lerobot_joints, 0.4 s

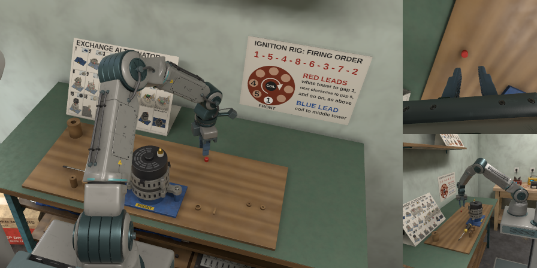R joints -16 50 -39 94 39 51 20, 604 -94 87, 0 1 -100, -85 -52 0, 29. Torso joints 591. Base. Camera -416 -314 1087, 73 17 -67, 26 -96 4
{"j1.pos": -16.1, "j2.pos": 50.1, "j3.pos": -38.7, "j4.pos": 94.0, "j5.pos": 38.8, "j6.pos": 50.5, "j7.pos": 20.3, "grip.pos": 26, "t1.pos": 590.7, "forward.pos": 0.0, "left.pos": 0.0, "turn_left.pos": 0.0}

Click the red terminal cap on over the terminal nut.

{"j1.pos": -12.9, "j2.pos": 54.2, "j3.pos": -35.8, "j4.pos": 90.1, "j5.pos": 39.6, "j6.pos": 48.8, "j7.pos": 16.7, "grip.pos": 26, "t1.pos": 590.7, "forward.pos": 0.0, "left.pos": 0.0, "turn_left.pos": 0.0}
